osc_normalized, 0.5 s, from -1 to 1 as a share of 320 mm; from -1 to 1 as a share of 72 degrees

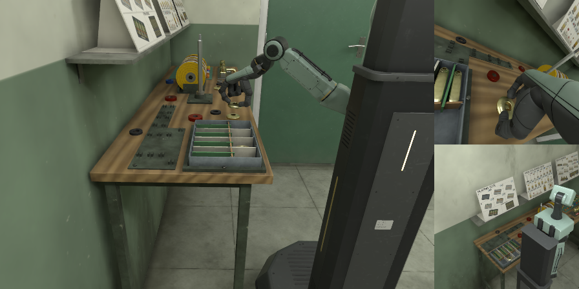R 266 400 65, 4 7 -100, 57 81 8, 22, tips 22 27 130, 23 83 131, 8 54 76, -14 52 67. Base. Camera -821 479 407, 90 -1 -43, 0 -100 2

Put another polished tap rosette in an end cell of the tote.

[-0.307, -0.037, -0.015, -0.026, 0.012, -0.099, 0.87, 0.000, 0.000, 0.000, 0.000, 0.000, 0.000, 0.000, 0.000, 0.000, 0.000, 0.000, 0.000, 0.000, 0.000, 0.000]
